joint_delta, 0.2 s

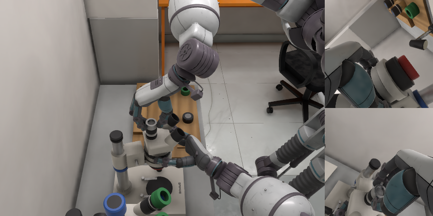R joints 135 7 -103 102 -107 80 -78, 646 218 1189, 3 2 -100, 100 -6 3, 25, tips 20 35 153, 34 80 155, 8 80 154. L joints 102 76 -119 131 101 37 -129, 621 214 1066, 99 -4 10, 4 100 0, 82, tips 21 -8 153, 33 -109 155, 9 -110 154. Torso joints 501. Base. Camera 618 868 1893, 0 -71 -70, -100 1 0

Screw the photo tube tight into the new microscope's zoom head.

R505430493428572640688485t503516496i499492498m500493497 L500500500500502500499485t500472498i499512500m499514498 B500500500
